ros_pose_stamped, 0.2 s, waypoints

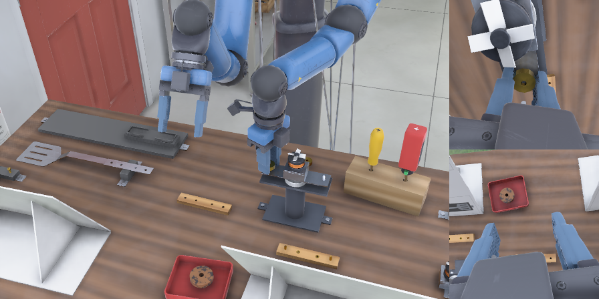R 540 -428 320, 51 -24 -82, -39 -92 3, 66. L 492 -234 149, 0 0 -100, 63 -77 0, 26. Base. Camera 1454 -437 1009, -77 8 -64, 15 99 -5
right_pose: {position: {x: 0.5399, y: -0.4281, z: 0.3204}, orientation: {x: 0.936, y: -0.186, z: 0.288, w: 0.071}}
right_gripper: {position: 0.0660}
left_pose: {position: {x: 0.4921, y: -0.2336, z: 0.1486}, orientation: {x: -0.942, y: -0.337, z: 0.001, w: 0.000}}
left_gripper: {position: 0.0262}
base: {forward: 0.0000, left: 0.0000, turn_left: 0.000}

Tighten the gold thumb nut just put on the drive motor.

right_pose: {position: {x: 0.5403, y: -0.4283, z: 0.3202}, orientation: {x: 0.938, y: -0.182, z: 0.286, w: 0.068}}
left_pose: {position: {x: 0.4928, y: -0.2340, z: 0.1487}, orientation: {x: -0.995, y: 0.098, z: 0.001, w: 0.001}}
left_gripper: {position: 0.0124}
base: {forward: 0.0001, left: -0.0008, turn_left: 0.001}
